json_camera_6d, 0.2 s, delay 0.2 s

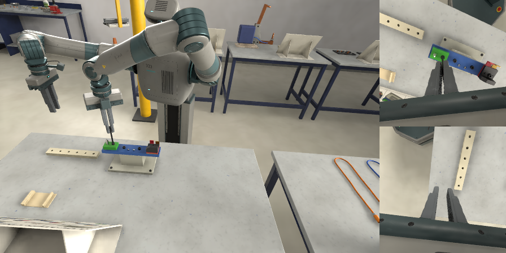R -614 -84 925, -6 80 59, -4 59 -81, 21. L -330 11 842, -6 80 59, 88 -23 41, 5. Base. Camera 724, 6 -80 -59
{"right": {"position": [-0.614, -0.084, 0.925], "rotation": [0.997, 0.073, 0.002, -0.041, 0.589, -0.807], "gripper": 0.021}, "left": {"position": [-0.330, 0.011, 0.842], "rotation": [-0.462, -0.552, 0.694, 0.884, -0.230, 0.406], "gripper": 0.005}, "base": [0.000, 0.000, 0.000]}

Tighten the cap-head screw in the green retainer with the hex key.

{"right": {"position": [-0.614, -0.084, 0.925], "rotation": [0.997, 0.073, 0.002, -0.041, 0.589, -0.807], "gripper": 0.021}, "left": {"position": [-0.330, 0.017, 0.846], "rotation": [-0.462, -0.552, 0.695, 0.885, -0.230, 0.405], "gripper": 0.000}, "base": [0.000, 0.000, 0.000]}
